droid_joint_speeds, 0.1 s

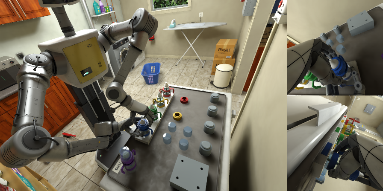R joints 60 48 -121 107 -69 -53 61, 513 -73 52, 94 16 -30, -17 99 0, 50, tips 13 18 134, 25 84 136, 7 85 135, -11 85 131. L joints 106 12 -118 116 62 -74 160, 518 -74 120, 0 -2 -100, -90 -43 1, 63, tips 12 -11 134, 24 -91 136, 7 -90 135, -12 -92 132. Torso joints 826. Base. Camera 860 -409 658, -53 60 -60, 81 56 -16

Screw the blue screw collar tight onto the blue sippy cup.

[0.02, 0.03, 0.00, 0.06, 0.02, 0.00, -0.03, 0.66, 0.000, 0.000, -0.010, 0.000, 0.000, 0.000, 0.000, 0.000, 0.000, 0.000, 0.000, 0.000, -0.22, 0.04, 0.32, -0.12, 0.20, -0.41, 0.04, 0.56, 0.012, -0.031, 0.000, 0.000, 0.033, 0.000, 0.000, 0.038, 0.000, 0.000, 0.033, 0.000, -0.019, 0.000, 0.000, 0.00]
